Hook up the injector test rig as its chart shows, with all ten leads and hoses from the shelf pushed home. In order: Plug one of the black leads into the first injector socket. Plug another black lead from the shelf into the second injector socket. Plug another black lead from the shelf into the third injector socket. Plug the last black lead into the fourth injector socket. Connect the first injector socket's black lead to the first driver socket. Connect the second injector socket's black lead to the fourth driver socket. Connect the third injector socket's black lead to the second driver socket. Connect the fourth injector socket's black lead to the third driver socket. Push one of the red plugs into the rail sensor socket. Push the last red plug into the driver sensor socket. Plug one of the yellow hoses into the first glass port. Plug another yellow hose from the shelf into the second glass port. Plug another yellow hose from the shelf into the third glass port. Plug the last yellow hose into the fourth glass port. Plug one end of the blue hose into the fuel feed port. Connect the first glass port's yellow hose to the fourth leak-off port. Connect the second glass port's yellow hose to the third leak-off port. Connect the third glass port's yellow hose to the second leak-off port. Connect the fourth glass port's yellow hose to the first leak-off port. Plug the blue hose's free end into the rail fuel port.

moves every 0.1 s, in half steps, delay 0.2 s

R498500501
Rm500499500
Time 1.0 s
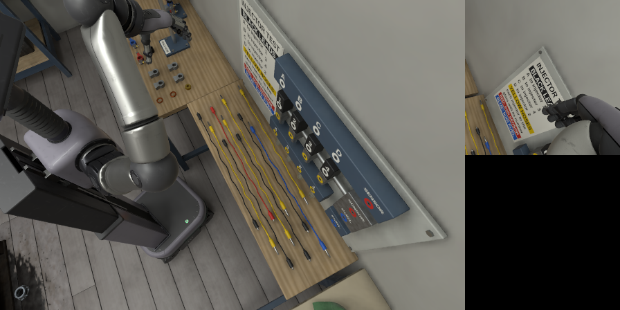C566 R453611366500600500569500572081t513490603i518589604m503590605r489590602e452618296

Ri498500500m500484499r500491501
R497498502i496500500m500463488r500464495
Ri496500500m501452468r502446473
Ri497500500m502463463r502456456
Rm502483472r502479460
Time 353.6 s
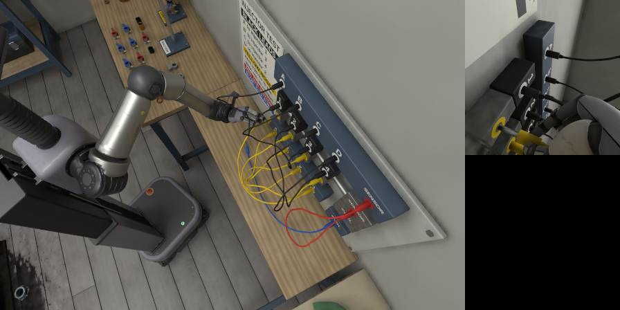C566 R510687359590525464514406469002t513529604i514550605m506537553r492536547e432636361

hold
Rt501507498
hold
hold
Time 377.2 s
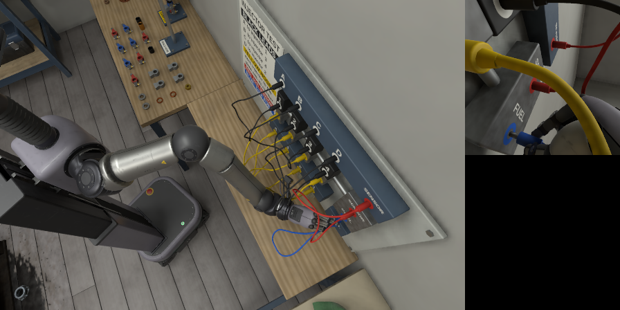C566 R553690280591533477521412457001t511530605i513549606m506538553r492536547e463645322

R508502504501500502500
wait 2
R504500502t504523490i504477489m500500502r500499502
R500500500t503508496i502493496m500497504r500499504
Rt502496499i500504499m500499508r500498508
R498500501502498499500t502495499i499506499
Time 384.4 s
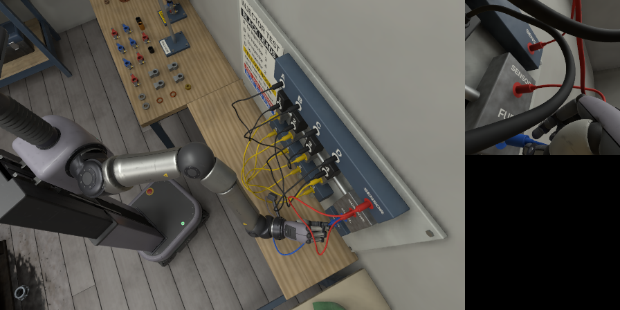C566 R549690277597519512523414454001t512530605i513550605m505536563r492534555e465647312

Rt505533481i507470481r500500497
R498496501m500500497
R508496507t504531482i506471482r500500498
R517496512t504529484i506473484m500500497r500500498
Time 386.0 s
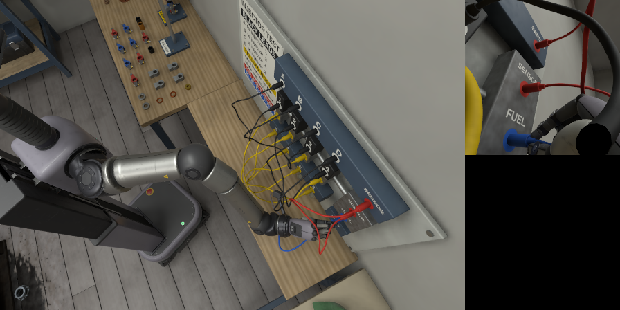C566 R553690279597519512522414454000t509533603i515545604m506538553r492535547e466649312

Rt505520492
Rt506519492
Ri502484493
hold
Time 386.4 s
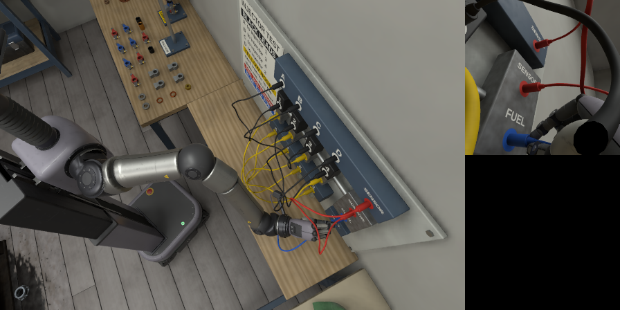C566 R553690279597519512523414454000t509533603i515545604m506538553r492536547e466649312

R504498509t505518493i502486494
R501498504t504507497i500496498m500500502r500499503
R498498501t504493500i499509501m500500504r500498505
Rt504486501i499515502m500499505r500497506
R492500506t504485501i499516501m500499507r500499505
R475508514t501489501r500500504
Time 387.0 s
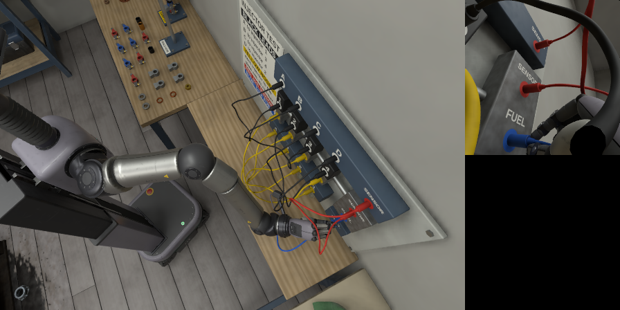C566 R553690279597519512523414454000t510531603i514546604m506538555r492535549e465649312

R455524517t500496500i500504500m500500504
R435554514
R418576505500502500500t500501500i500499500e508536507
R402584494500506500500
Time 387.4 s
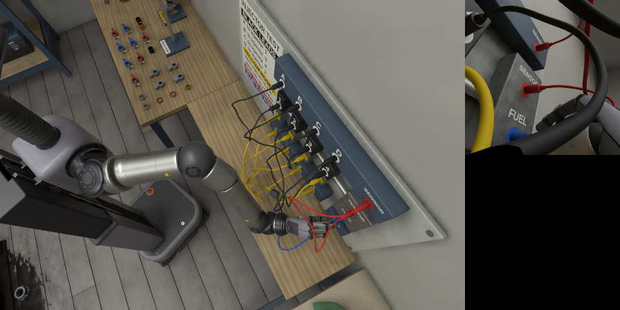C566 R550692281597519512523414454019t513517605i513562605m506537561r492534555e465648313

R389572486500510503500
R378552482498518507500
R372530477497526510500
R368510472497532512500
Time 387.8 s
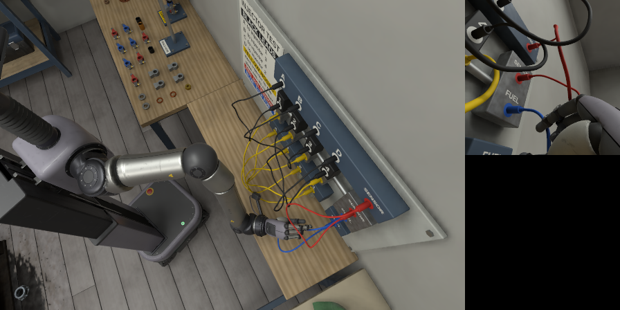C566 R534705280598520509522414454018t513518605i513561605m506537562r492534555e466653313

R371494470495536514500
R376484469496538515500e490470520
R390482471497536512500e491482544
R415482477497528510500e492496552
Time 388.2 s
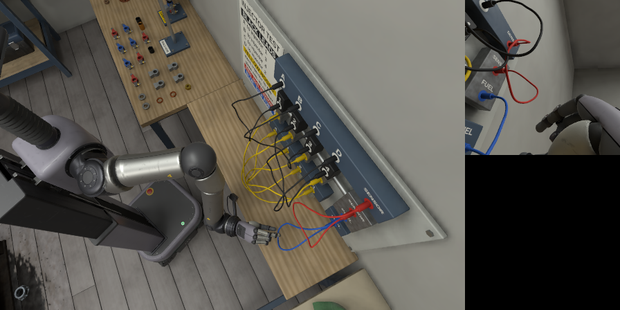C566 R512709275596527492520415452018t513518605i513561605m506537562r492534555e466650313

R444486482496520505500e494502542
R473490491e495504524
R489496496
hold
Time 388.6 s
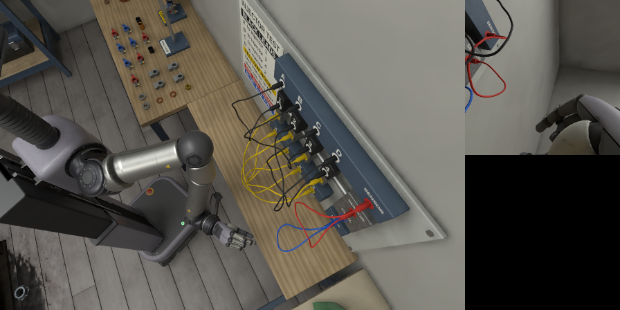C566 R496707270591533475517415450018t513518605i513561605m506537562r492534555e464648320

hold
hold
hold
hold
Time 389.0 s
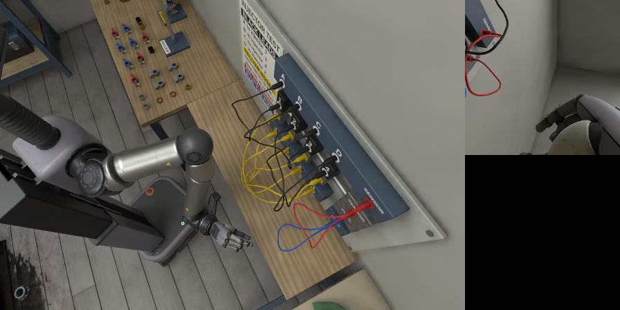C566 R495706269591533473516415450018t513518605i513561605m506537562r492534555e464649322

hold
hold
hold
hold
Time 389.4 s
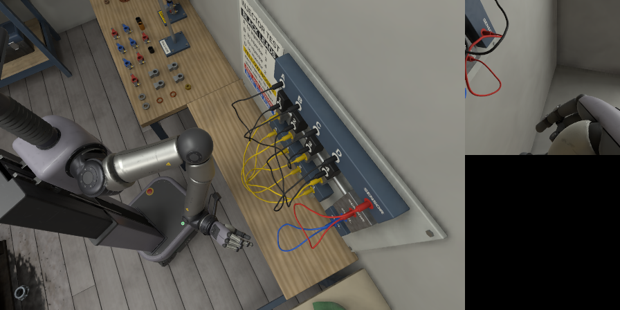C566 R495706269591533473516415450018t513518605i513561605m506537562r492534555e464649322

hold
hold
hold
hold
